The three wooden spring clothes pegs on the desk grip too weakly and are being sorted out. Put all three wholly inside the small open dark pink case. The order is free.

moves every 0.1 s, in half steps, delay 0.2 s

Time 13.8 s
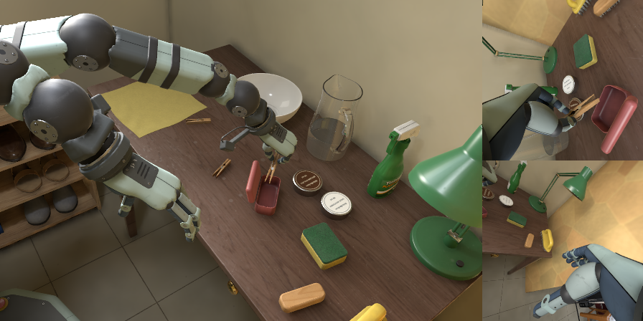C544 R483617344500600500599500485081t513490603i518589604m503590605r489590602e404553308 L533670427502593536406489533001t513471604i513452605m505462553r491464547e444591411

hold
hold
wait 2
L499498499500496503500
L499498499501492507500
L499498499504486513500
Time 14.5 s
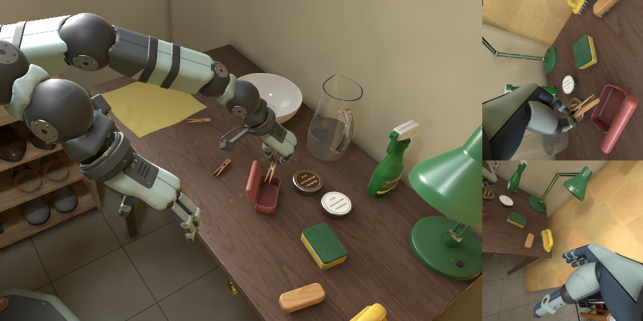C544 R483617344500600500599500485081t513490603i518589604m503590605r489590602e404553308 L533670427502593536406489533001t513471604i513452605m505462553r491464547e444591411

L500500500504482516500
L500500500503484514500
L497498500503490508500
L496496499501496504500
L494496497501498501500
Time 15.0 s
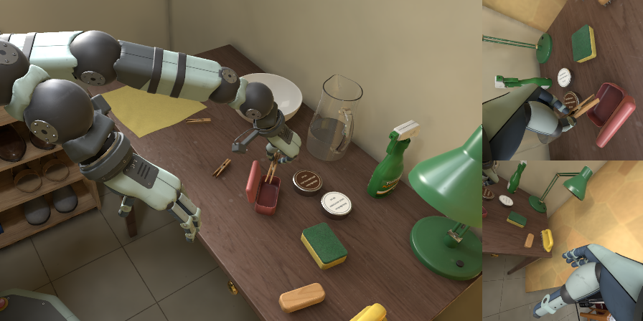C544 R483618344500600500599500485081t513490603i518589604m503590605r489590602e404553308 L534670427486592537405477520001t513471604i513452605m505462553r491464547e446599412

hold
hold
L496512499497502500500
L496530499494504497500t501486495
L497548500492508497500
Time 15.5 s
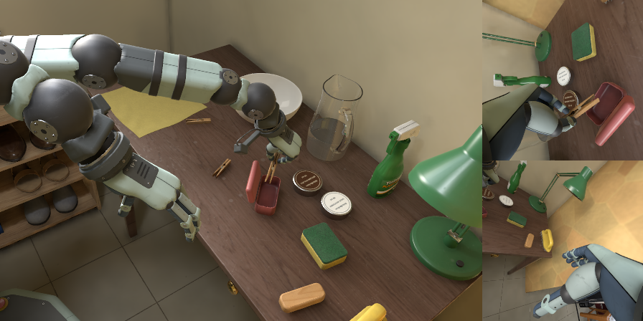C544 R483617344500600500599500485081t513490603i518589604m503590605r489590602e403553308 L534670427484591538405476519001t513471604i513452605m505462553r491464547e447601412

L496556499492508497500
L494550500493506499500
L492536500496504499500
L489530500
L489528497t501489497i502511496
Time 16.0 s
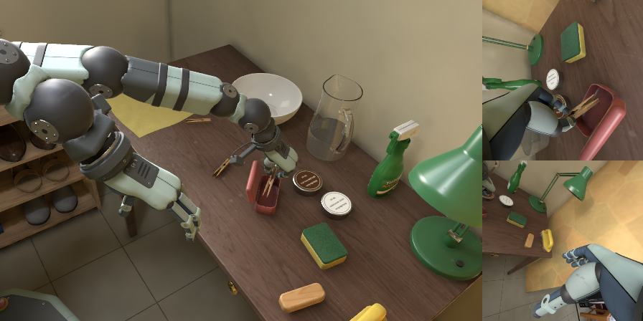C544 R483617344500600500599500485081t513490603i518589604m503590605r489590602e404553308 L534683427488594532406479525001t513471604i513452605m505462553r491464547e447608416

L489524497t500496499i500504499
L490520499t500501500i500499500
L492512500
Lt500501500i500499500
L496494499
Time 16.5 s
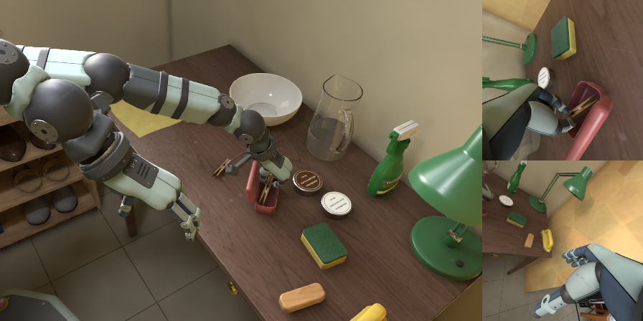C544 R483617344500600500599500485081t513490603i518589604m503590605r489590602e403553308 L532691427488594532406479526004t513473605i513450606m505462553r491464547e447612416

Lt500503500i499497500
Lt500505499i499494499m500501502r500501502
Lt500504500m500502504r500502505
Lt500502500i500497500m500501506r500502506
Lm500500505r500501505
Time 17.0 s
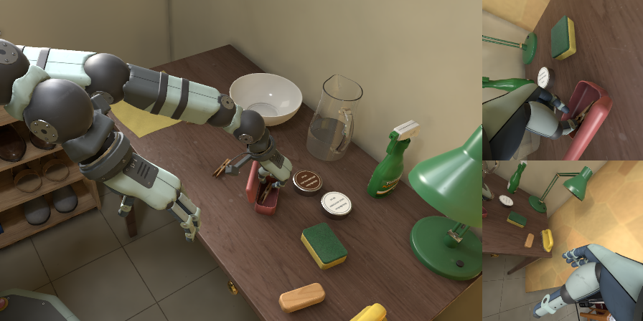C544 R483617344500600500599500485081t513490603i518589604m503590605r489590602e403553308 L532690427488594532406479526009t513476604i513446605m505463554r491464548e447612416

Lt500499500m500500504r500500504
Lm500500504r500500503
L496494499m500500502
L497480497m500499502
L500462497t500502500i500499500
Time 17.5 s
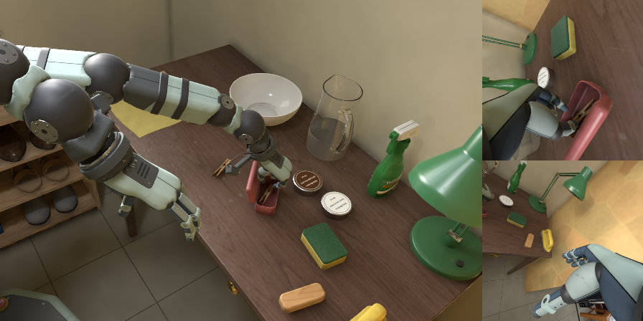C544 R483617344500600500599500485081t513490603i518589604m503590605r489590602e404553308 L532690428488594532406479526010t513477604i513444606m505464561r491466555e447612416

L503440492500504500500t500503500i500497500
L504426493500510497500
L490446507500522494500
L470474527500532494500
L449492554500534494500
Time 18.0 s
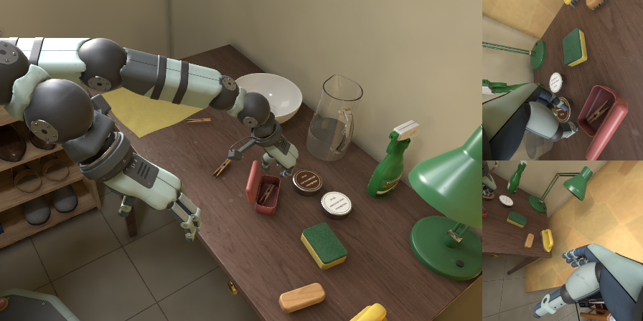C544 R483617344500600500599500485081t513490603i518589604m503590605r489590602e403553308 L534677427491594532407481532014t512479604i513442606m506463563r491466555e447605416

L434496575499534493500
L426496585500530494500
L425498586499526496500
L425500583497522497500
L426500585499522496500
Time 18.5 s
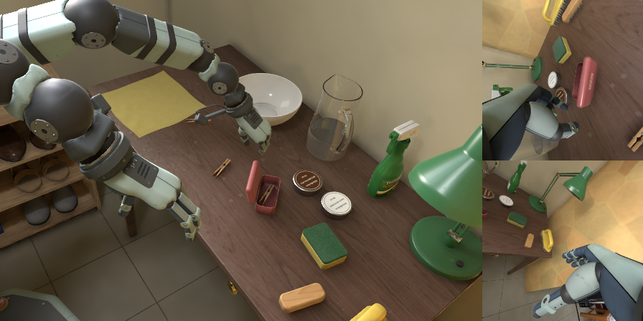C544 R482617344500600500599500485081t513490603i518589604m503590605r489590602e404553308 L519675445507594532420486558015t512480604i513441606m506463563r491466555e443589424

L428500586499522496500
L425502586499524499500
L424504588499526499500
L428504586499528496500
L429510585497532494500
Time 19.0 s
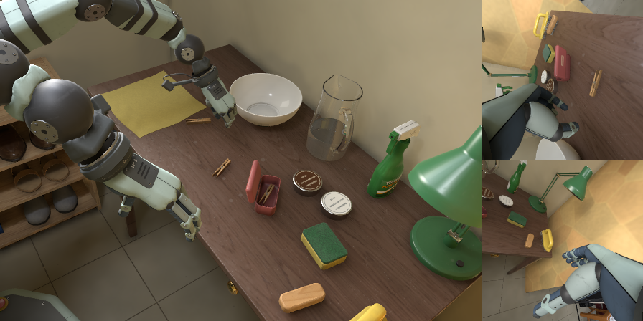C544 R483617344500600500599500485081t513490603i518589604m503590605r489590602e404553307 L500676469517595528434490575015t512480604i513441606m506463563r491466555e436586443

L436514575494534494500
L451516555496532496500
L465518538497528497500
L473518527497524497500e452582554
Re504502504 L477524525499520496500e453572541
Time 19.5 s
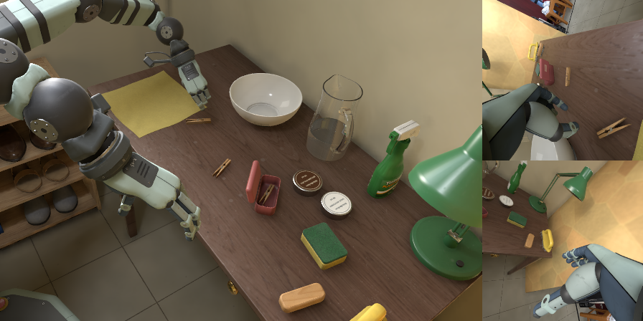C544 R482617344500600500599500485081t513490603i518589604m503590605r489590602e404554307 L484679489528595517459496591015t512480604i513441606m506463563r491466555e424599466

L482532521499516496500e463560525
L484538513497516497500e473550516
L487536510497516497500e483538508
L490536504499516499500e492536500
L496532499499512499500
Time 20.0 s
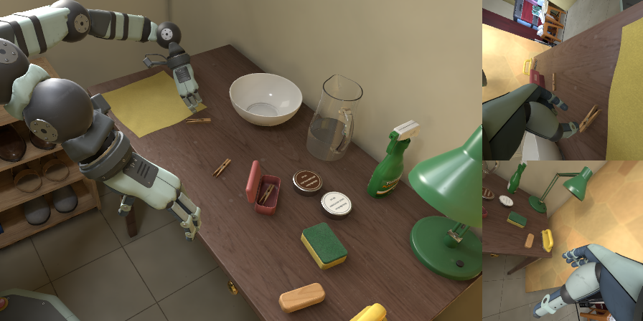C544 R482617344500600500599500485081t513490603i518589604m503590605r489590602e404553307 L480689495532594509476499597015t512480604i513441606m506463563r491466555e413617475

L499522496499508499500
hold
hold
hold
hold
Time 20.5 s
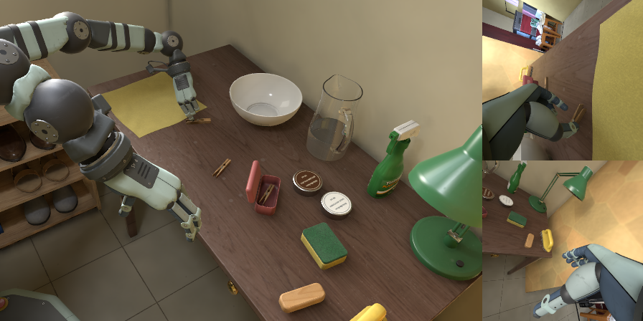C544 R483617344500600500599500485081t513490603i518589604m503590605r489590602e404554307 L479695496533594505484500599015t512480604i513441606m506463563r491466555e412624475

hold
L497496494
hold
L497496494
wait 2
L492506494500502500500
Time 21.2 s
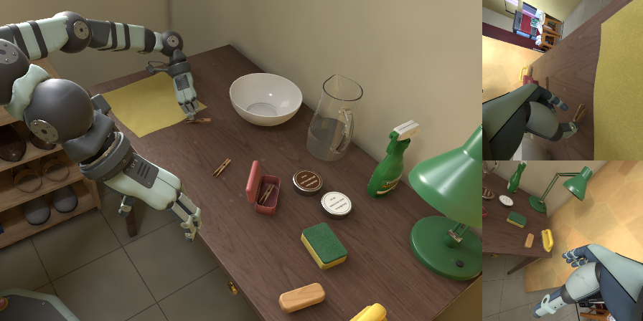C544 R483617344500600500599500485081t513490603i518589604m503590605r489590602e404554307 L479695496533594505484500599015t512480604i513441606m506463563r491466555e412624475

L489514494
L490516496500502500500
L494514497t500498500i500502500
L496512496t500495499i500505499m500500499
L497510497t500498500i500502500m500501500
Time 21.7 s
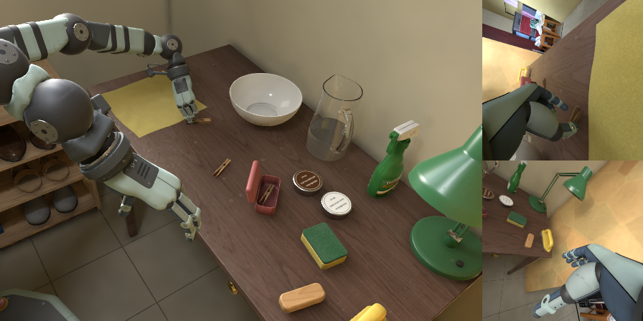C544 R483617344500600500599500485081t513490603i518589604m503590605r489590602e404554307 L478698495533594505485500599015t512480604i513441606m506463563r491466555e412625475

L497504497
hold
hold
Li500502500
L497496497t500496500i500505500
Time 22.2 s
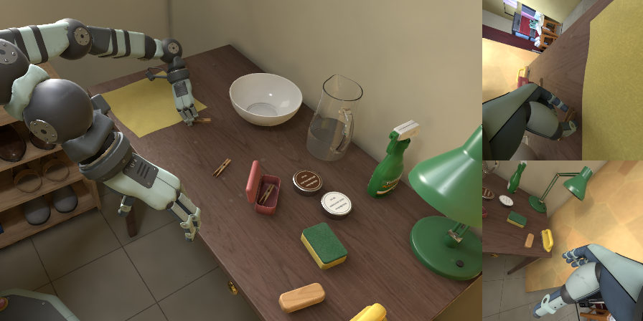C544 R483617344500600500599500485081t513490603i518589604m503590605r489590602e404554307 L478701495534594505485500599010t512477604i513444605m506464563r491466555e412628474

hold
Lt500496500i500506500
Lt500496500i501506500
L496494496t500496500i501506500
L497482494t500499500i500503499
L499466493500498500500t501494498i501507497m500500499r500500499
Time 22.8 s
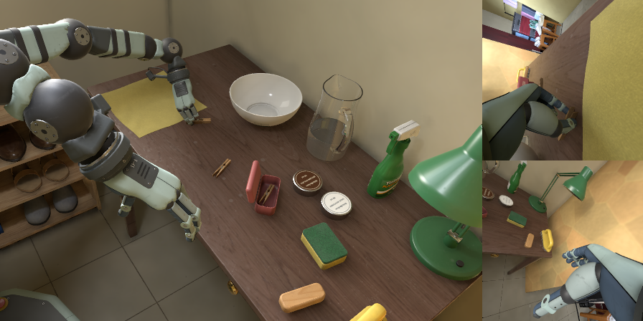C544 R483617344500600500599500485081t513490603i518589604m503590605r489590602e404554307 L478701495533594505485500599003t513473605i513450606m506464563r491466555e413628474

L504452487500492503500t501488496i502512495m500500497r500500497
L511440477499484507500t501492498i501507498e511458500
L516436470497476508500t501494498i501505498m500500497
L516440467496474510500m500500497r500500498
L517442466494472511500t501492497i501507497r500500498
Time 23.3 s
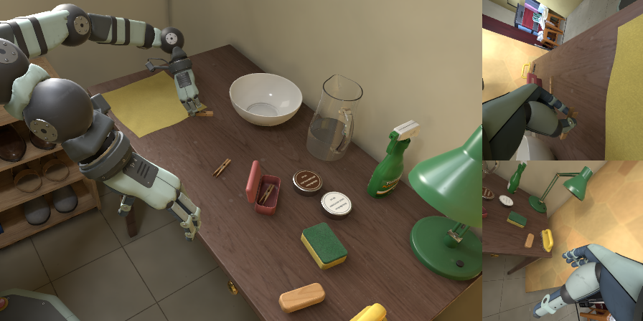C544 R482617344500600500599500485081t513490603i518589604m503590605r489590602e404554307 L481689492530595507477500597002t513472604i513452606m506464560r491466553e413620475

L523448460494468514500t501491497i502509497m500500497r500500498
L528456455493466516500t501490497i502510497r500500498
L537462443492466514500t501489497i502512496m500500497r500499498
L547470434492466511500t501493498i501508497r500499498
L555476425492466511500t500494499i500506498m500499498
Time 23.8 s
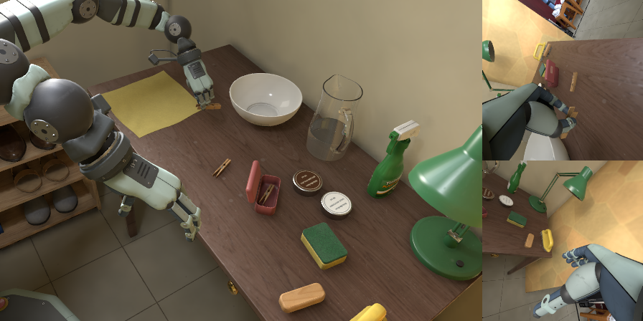C544 R483617344500600500599500485081t513490603i518589604m503590605r489590602e404554307 L488676482516598509449501586001t513472604i514452605m506464556r491466550e422602468

L559482418492468511500r500499499
L564488414492470508500t501494498m500499500
L564492414492472508500
L564494414492472508500
L564496414492472506500
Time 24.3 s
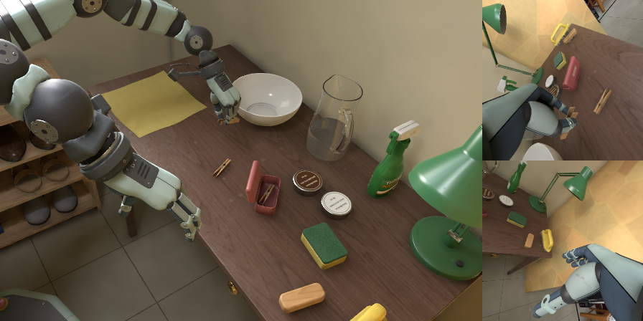C544 R483617344500600500599500485081t513490603i518589604m503590605r489590602e404554307 L505672461504600504426500567003t513472604i513452605m506463554r491464548e431590454

L564496414490470504500
L562496418489468506500
L559494424487468504500t501493498r500500501
L552496428487466504500t501494498i501506498
L544496439487468504500
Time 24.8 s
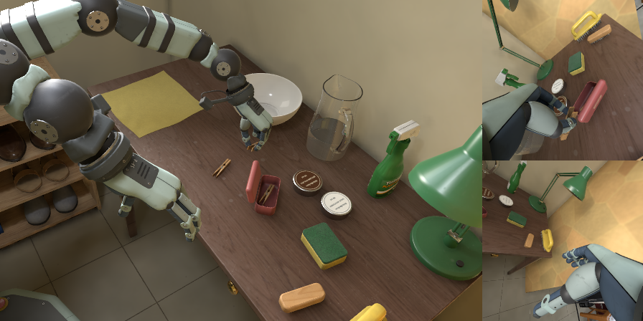C544 R483617344500600500599500485081t513490603i518589604m503590605r489590602e404553307 L522671438497600494410500543003t513473604i513452605m506462554r491464548e439592441

L534496452487472501500t501494499
L521498467492480500500
L510496482494488500500
L501498490499494499500
hold
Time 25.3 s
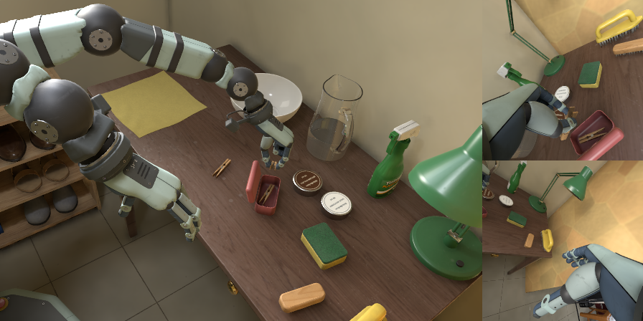C544 R483617344500600500599500485081t513490603i518589604m503590605r489590602e404553307 L533671424497598483402500519003t513473604i513452605m506462554r491464549e443597433

hold
hold
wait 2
L496498501
hold
L494498500
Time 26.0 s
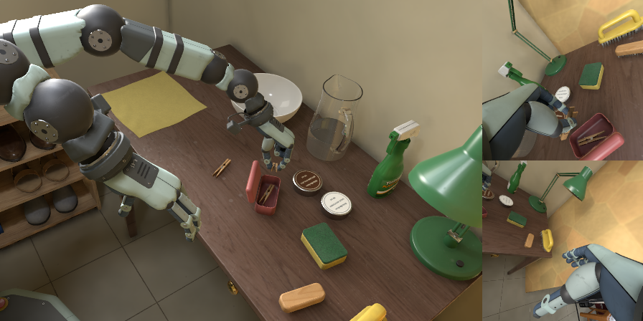C544 R483617344500600500599500485081t513490603i518589604m503590605r489590602e404553307 L533672424498598483402501518003t513473604i513452605m506462554r491464549e443597432

hold
hold
L497510497
L500528497
L501548496
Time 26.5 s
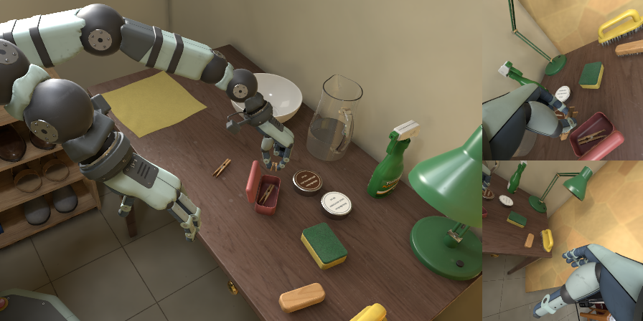C544 R483617344500600500599500485081t513490603i518589604m503590605r489590602e404553307 L533672424498598483402501518003t513473604i513452605m506462554r491464549e443597432

L503556494500500500500
L501548496
L501536496
L500530497
L497528497t500495499i500504499
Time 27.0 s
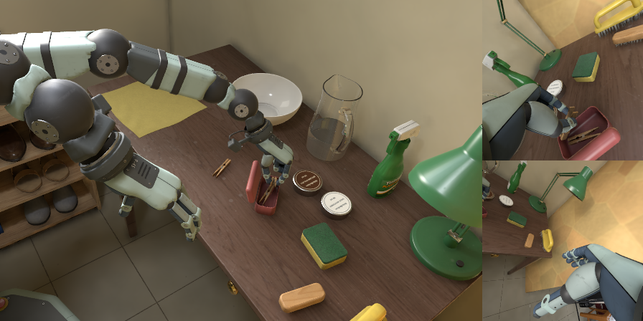C544 R483618344500600500599500485081t513490603i518589604m503590605r489590602e404553307 L534685423497598483402500518003t513473604i513452605m506462554r491464549e445609432

L499526499t500498500i500501500
L500520497t500501500i500499500
hold
Lt500501500
Lt500501500i500499500
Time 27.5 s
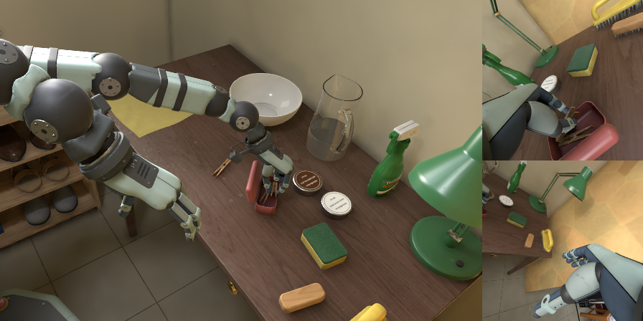C544 R483617344500600500599500485081t513490603i518589604m503590605r489590602e404553307 L535692423497598482402500518004t513474605i513450606m506462554r491464549e445621431

Lt500503500i499497500
Lt500504500i499496500
Li499495500m500500502r500501502
Lt500501500m500499503r500501504
Li500498500m500501505r500501504
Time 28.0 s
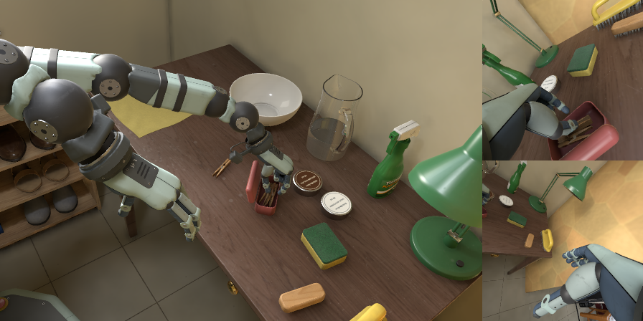C544 R483617344500600500599500485081t513490603i518589604m503590605r489590602e404553307 L535692423497598482402500518009t513477605i513447606m506462554r491464549e445621431

L492496497m500500503r500501504
hold
Lm499500502
Lr500500501
hold
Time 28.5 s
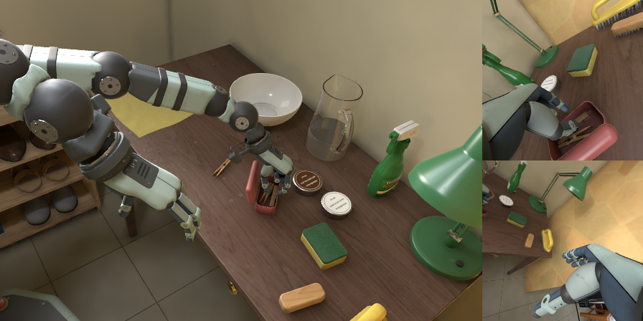C544 R483617344500600500599500485081t513490603i518589604m503590605r489590602e404553307 L535692423497598482402501518011t513477605i513444606m505463560r491466555e445620431

Lm500500502
L494490497
L496476496
L496454499t500502500i500497500m500500501
L493432504
L479428521497506500500t500502500
L453444544493516501500
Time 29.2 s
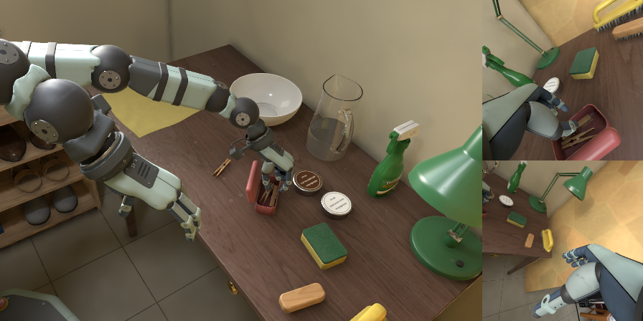C544 R483617344500600500599500485081t513490603i518589604m503590605r489590602e404553307 L535688423497598482402501518012t513478605i513444606m505463562r491466555e445615431

L435468562492520503500
L431484569492518503500
L431496569493516504500
L428506569494516503500
L431520564492516503500
